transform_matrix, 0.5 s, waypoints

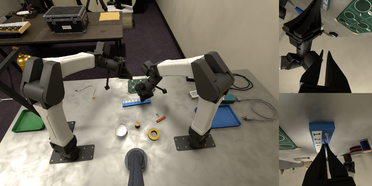R 318 -63 829, -20 59 -79, -95 -32 0, 6. L 403 -1 941, -8 -93 -35, 94 5 -34, 12. Camera -86 -7 1437, 60 -6 -80, -9 -100 0
right matrix: 0.257 -0.946 -0.198 0.318 -0.742 -0.324 0.587 -0.063 -0.619 -0.003 -0.785 0.829; gripper: 0.006
left matrix: -0.333 0.940 -0.077 0.403 0.352 0.048 -0.935 -0.001 -0.875 -0.339 -0.347 0.941; gripper: 0.012

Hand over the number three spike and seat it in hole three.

right matrix: 0.258 -0.946 -0.197 0.319 -0.741 -0.324 0.587 -0.063 -0.620 -0.005 -0.785 0.830; gripper: 0.004
